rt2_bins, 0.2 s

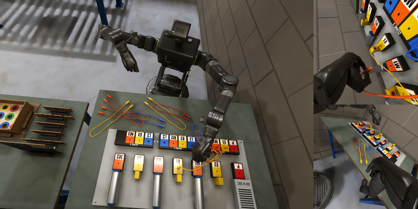R 421 -205 985, -19 19 -96, 71 71 0, 12, tips 17 28 106, 17 66 108, 6 44 74, -10 40 66, -21 39 59. L 839 325 977, 57 54 -61, -66 75 6, 1, tips 19 -36 106, 18 -57 108, 7 -45 62, -10 -43 55, -22 -42 50. Base. Camera 1027 82 1742, -47 -9 -88, -32 94 8

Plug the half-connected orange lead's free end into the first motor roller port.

0 128 128 128 128 128 128 222 128 128 128 128 128 128 128 128 128 128 128 128 128 128 128 150 139 116 145 111 112 254 128 128 128 128 128 128 128 128 128 128 128 128 128 128 128 128 128 128
